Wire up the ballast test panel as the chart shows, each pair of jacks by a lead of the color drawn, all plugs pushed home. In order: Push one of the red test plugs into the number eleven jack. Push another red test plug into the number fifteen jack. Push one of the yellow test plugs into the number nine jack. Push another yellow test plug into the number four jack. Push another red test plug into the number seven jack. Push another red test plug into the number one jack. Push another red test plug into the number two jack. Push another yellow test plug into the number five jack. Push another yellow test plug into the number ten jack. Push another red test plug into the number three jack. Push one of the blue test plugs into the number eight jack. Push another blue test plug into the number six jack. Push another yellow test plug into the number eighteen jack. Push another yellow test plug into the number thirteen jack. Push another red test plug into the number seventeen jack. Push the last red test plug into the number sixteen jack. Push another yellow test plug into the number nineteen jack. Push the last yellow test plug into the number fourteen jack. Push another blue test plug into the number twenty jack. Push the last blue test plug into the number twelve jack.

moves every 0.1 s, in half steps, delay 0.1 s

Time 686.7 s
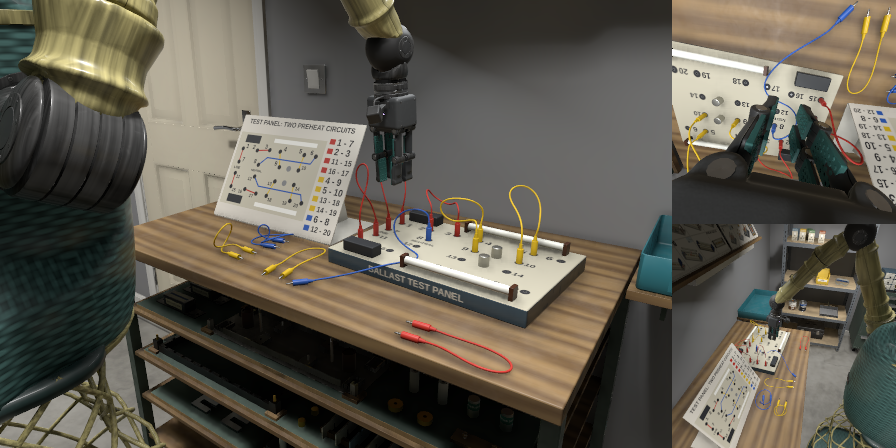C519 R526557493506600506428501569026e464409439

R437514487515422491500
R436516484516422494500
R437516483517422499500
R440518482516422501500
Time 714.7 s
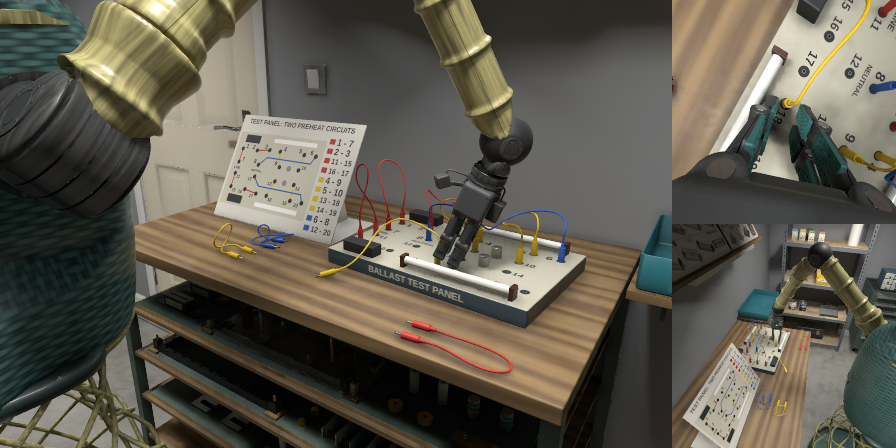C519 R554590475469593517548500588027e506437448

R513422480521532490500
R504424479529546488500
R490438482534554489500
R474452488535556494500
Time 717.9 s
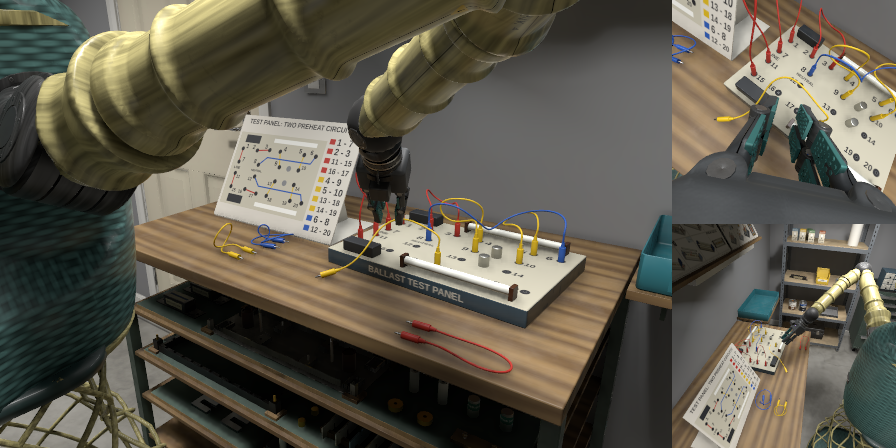C519 R522569473515578561594509466027e535475329

R420500524477548557500
R425498523471548555500e500422605
R430498523467548555500e500438605
R436502525462550554500e505458601
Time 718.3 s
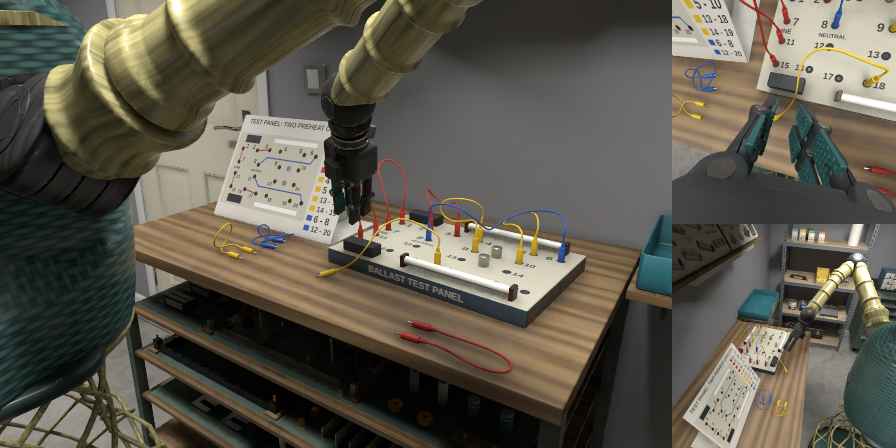C519 R505569478500591542565532431027e537461350

R443508525460550550500
R454520522459550547500e509486599
R469534522459550545500e512500594
R483540518461546537500e517514580
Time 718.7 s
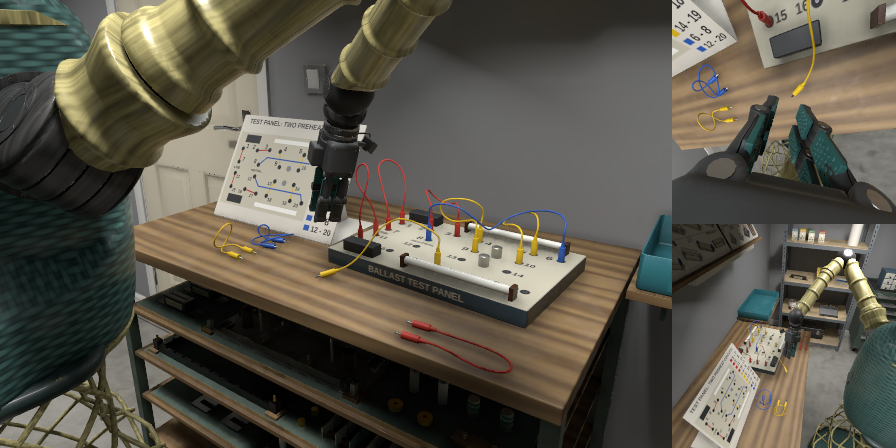C519 R493572483477596518522523405027e538454372

R497540515468540527500e517524561
R503532509478532519500
R501526506485522512500
R501516503492510504500
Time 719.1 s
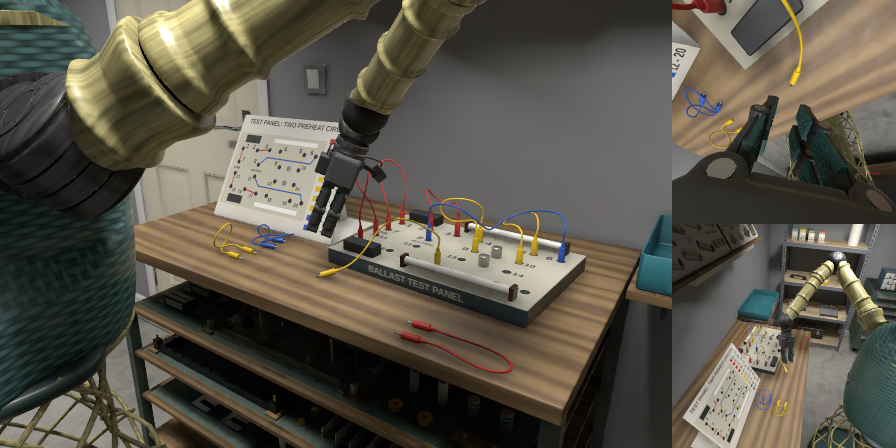C519 R492580485462592505492503400027e541458387

hold
R500500500500500500500
hold
hold
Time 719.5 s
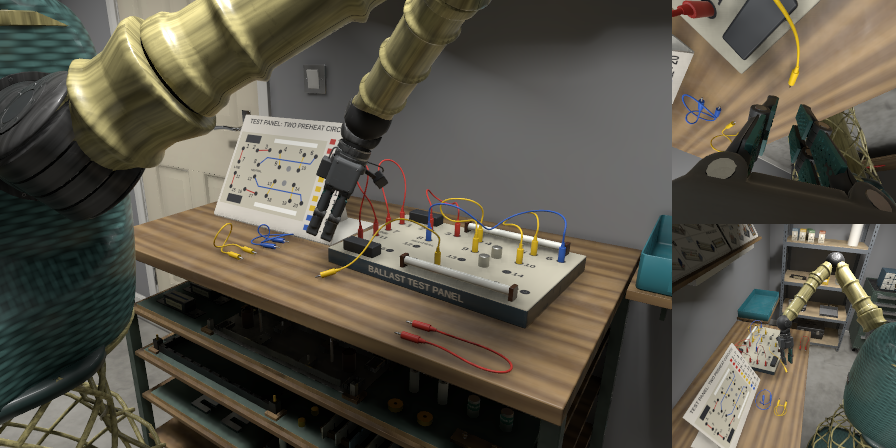C519 R492581486461592504490500401027e542459389

hold
R500516500501500503500
R504534498500498507500
R509550497501498510500
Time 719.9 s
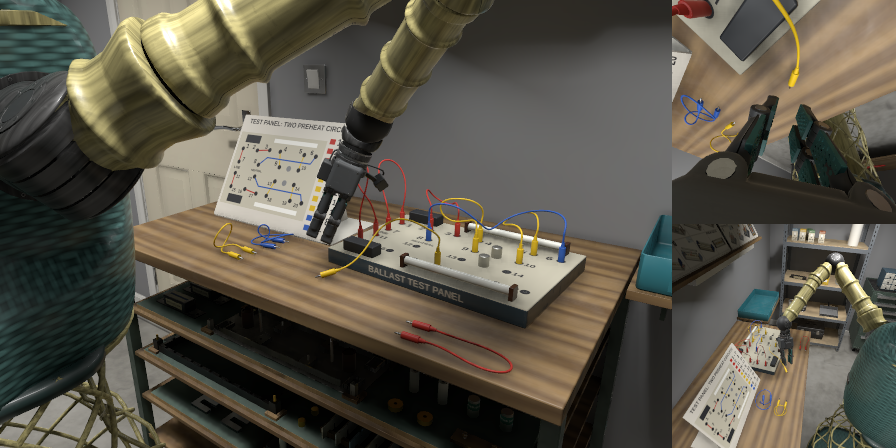C519 R493583485460592504490500401027e543460389

R509558497501498510500
R505558496500496507500
R502552497501498506500
R503542499
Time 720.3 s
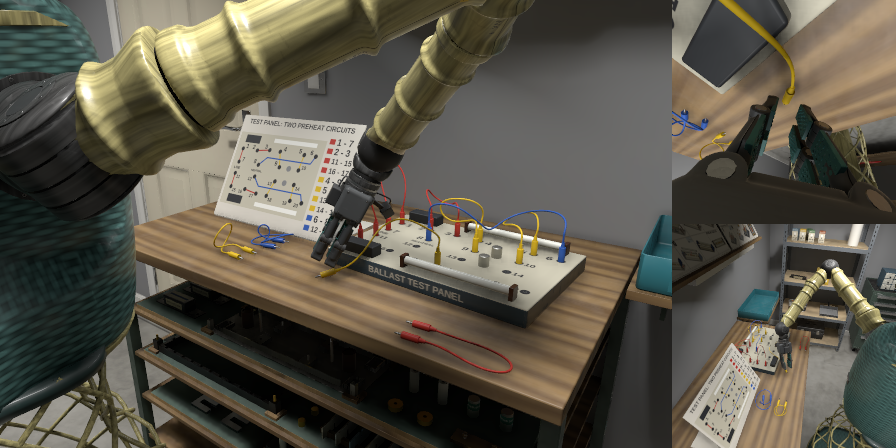C519 R494596485454589503492499400027e548470391

R500532500
R500520500
R499514502
hold
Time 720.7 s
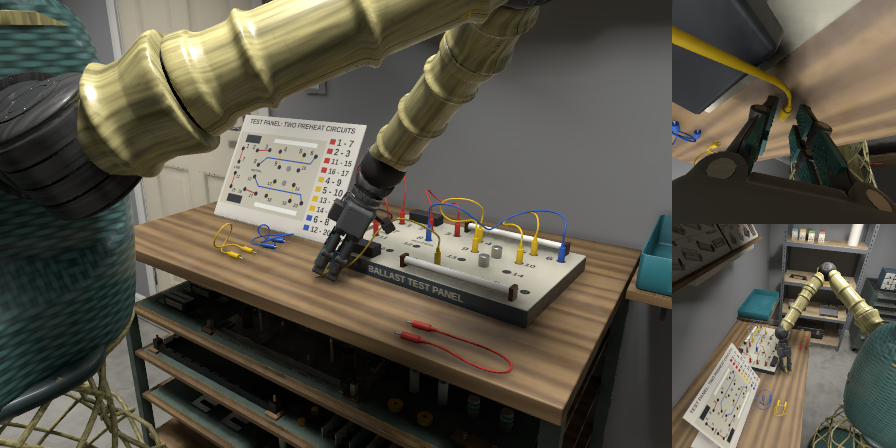C519 R495602485453588504492500400027e550475393

hold
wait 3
R500492500
R499484502500498500490
R499484502500498500474
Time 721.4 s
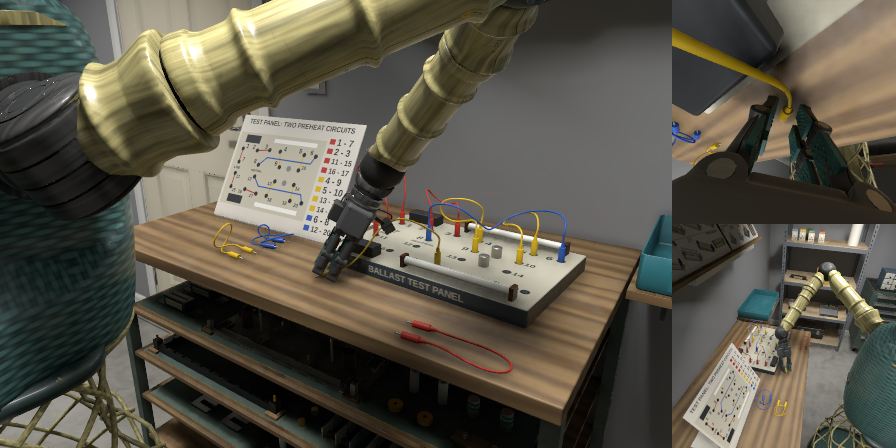C519 R495602485453588504492500400027e549474394

hold
hold
hold
hold
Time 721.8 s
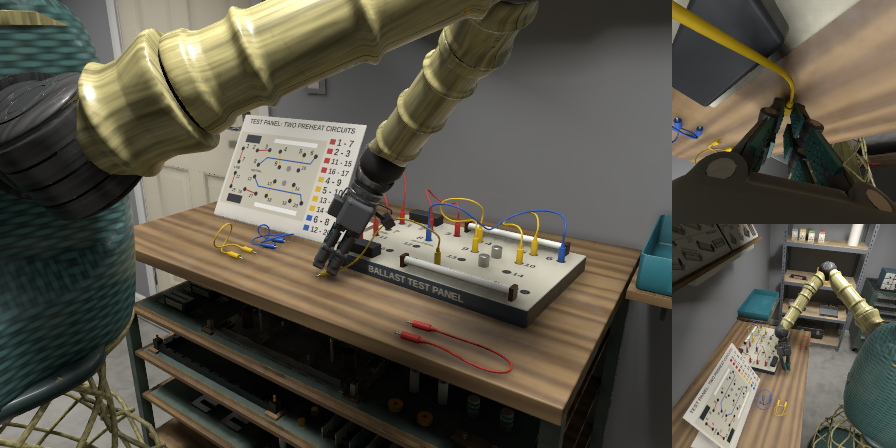C519 R495600485453588503493500400011e549474393

R498484499
R498462499501502498500
R499434502499506490500e478446479
R499412502496510481500e462418482
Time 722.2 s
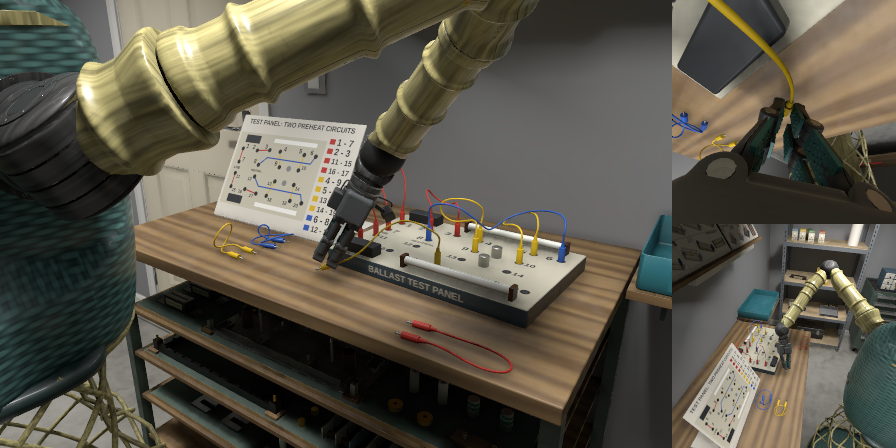C519 R495594484454589504491500400011e548471391

R508400505495516471500e445398485
R520402506493520464500e428382496
R544410505490522460500e414374511
R569420507488524456500e405378524
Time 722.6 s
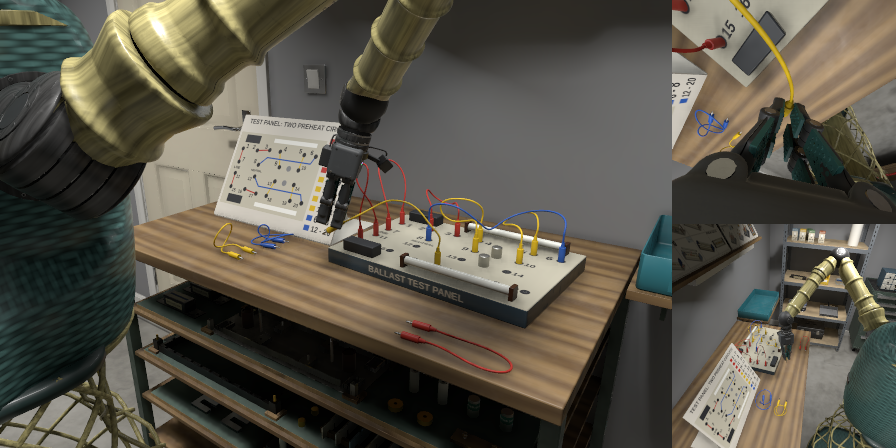C519 R498573485476597505479500402011e537450387

R592434510485526454500e407396539
R606452510483526453500e413414560
R613464510482526455500
R618468510479526455500
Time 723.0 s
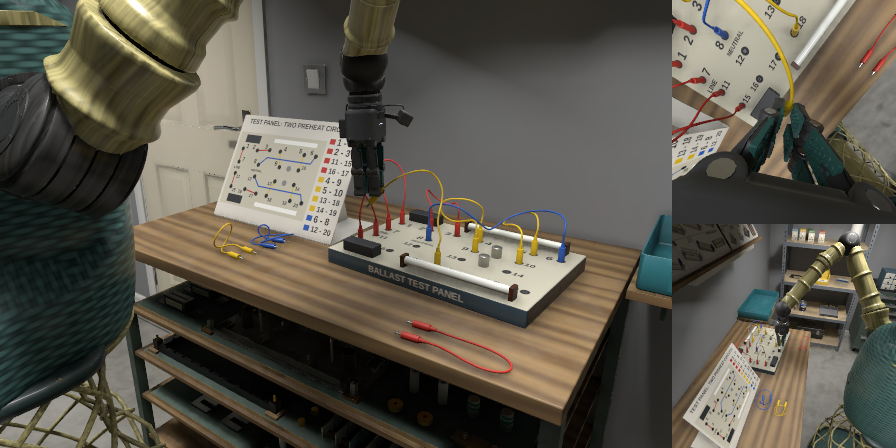C519 R518561487508600496461500408011e518429394

R620474510476526456500
R620482510475526457500e443482616
R616514509473526458500e458510637
R604554509471526460500e469540664
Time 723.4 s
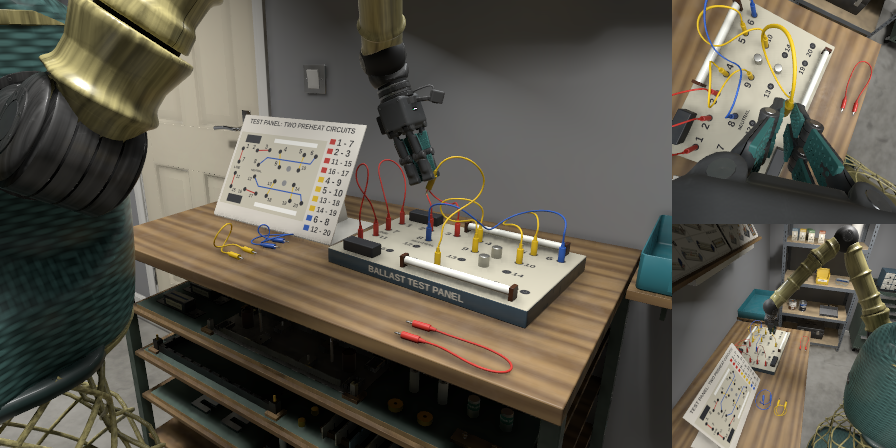C519 R544556489535590475443499418011e505421415

R574588508474520466500e481564664
R538606508480514475500e493576641
R513602502489508483500e503570605
R503584499e509554563
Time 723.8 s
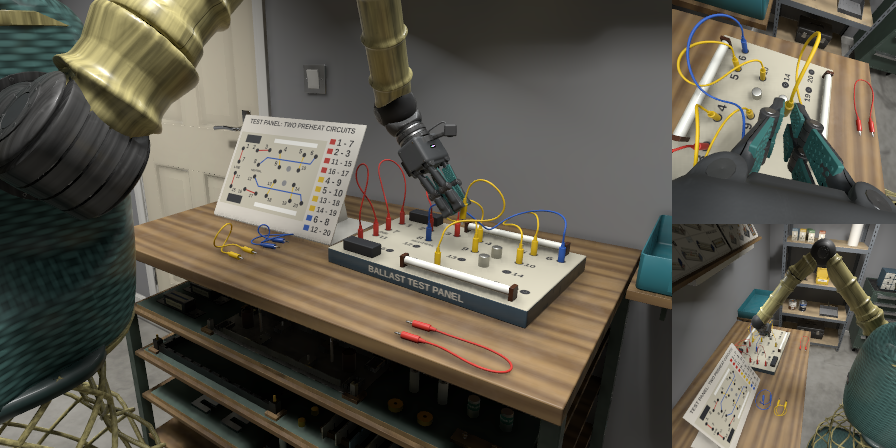C519 R557575490547576455432499427011e501433447

R498560499e510538535
R498538499e508524520
R500520500e506514509
hold
